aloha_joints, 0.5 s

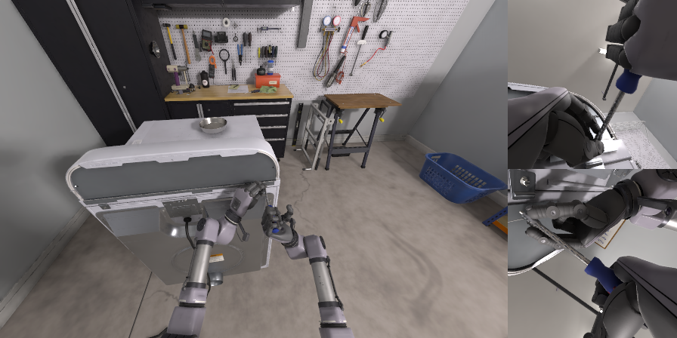R joints 26 -2 71 146 -77 99, 573 -70 966, 13 -9 99, -1 100 9, 8, tips 3 12 122, 21 35 75, 5 35 75, -10 30 67, -27 36 62. L joints 34 -8 68 121 -45 -110, 698 -35 904, 70 -71 -4, -3 3 -100, 7, tips 16 -36 124, 22 -62 125, 5 -56 124, -11 -37 59, -27 -36 54. Torso joints 262. Base. Head 0 40. Camera 244 0 1385, 77 0 -64, 0 -100 0
[0.593, -0.137, 1.191, 2.115, -0.778, -1.915, 0.08, 0.016, -0.036, 0.124, 0.022, -0.062, 0.125, 0.005, -0.056, 0.124, -0.011, -0.037, 0.059, -0.027, -0.036, 0.054, 0.461, -0.027, 1.245, 2.543, -1.352, 1.722, 0.08, 0.003, 0.012, 0.122, 0.021, 0.035, 0.075, 0.005, 0.035, 0.075, -0.010, 0.030, 0.067, -0.027, 0.036, 0.062, 0.262, 0.000, 0.000, 0.000, 0.001, 0.698]

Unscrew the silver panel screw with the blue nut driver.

[0.609, -0.137, 1.167, 2.127, -0.781, -1.928, 0.00, 0.016, -0.042, 0.123, 0.022, -0.062, 0.125, 0.005, -0.057, 0.126, -0.011, -0.036, 0.060, -0.027, -0.035, 0.055, 0.699, -0.094, 0.707, 2.850, -1.807, 1.383, 0.09, 0.003, 0.012, 0.121, 0.021, 0.038, 0.075, 0.005, 0.035, 0.076, -0.010, 0.030, 0.067, -0.027, 0.039, 0.060, 0.262, 0.000, 0.000, 0.000, 0.001, 0.699]
